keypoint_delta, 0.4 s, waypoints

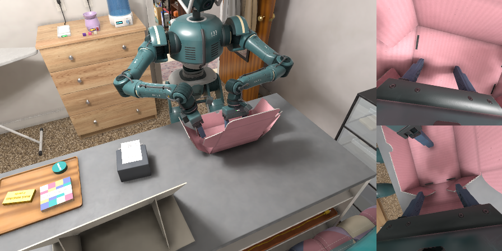R 22 713 783, 28 95 11, 34 0 -94, 78. L 197 788 851, 9 96 -26, -95 0 -32, 74. Base. Camera 805, -2 66 75, 100 3 0

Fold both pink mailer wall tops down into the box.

R523506505484504490480505499 L502517498494502503502502506 B500500500
